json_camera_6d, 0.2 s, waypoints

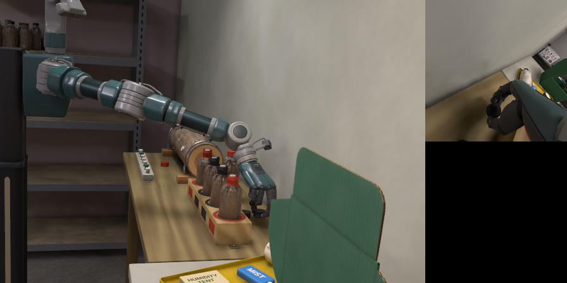R 135 195 1324, -7 98 18, 60 18 -78, 28, tips 15 23 125, 24 65 125, 7 67 125, -10 41 58, -21 40 52. Base. Camera 489, 7 -98 -20
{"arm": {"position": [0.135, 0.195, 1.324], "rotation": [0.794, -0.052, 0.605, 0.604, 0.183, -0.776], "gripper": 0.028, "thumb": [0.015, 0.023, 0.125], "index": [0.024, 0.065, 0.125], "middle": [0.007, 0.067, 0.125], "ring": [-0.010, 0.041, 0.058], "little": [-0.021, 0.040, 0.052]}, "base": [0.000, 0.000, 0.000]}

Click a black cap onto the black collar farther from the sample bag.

{"arm": {"position": [0.130, 0.149, 1.317], "rotation": [0.848, -0.027, 0.529, 0.527, 0.147, -0.837], "gripper": 0.013, "thumb": [0.016, 0.036, 0.122], "index": [0.023, 0.059, 0.124], "middle": [0.006, 0.060, 0.123], "ring": [-0.010, 0.041, 0.057], "little": [-0.021, 0.041, 0.051]}, "base": [0.000, 0.000, 0.000]}
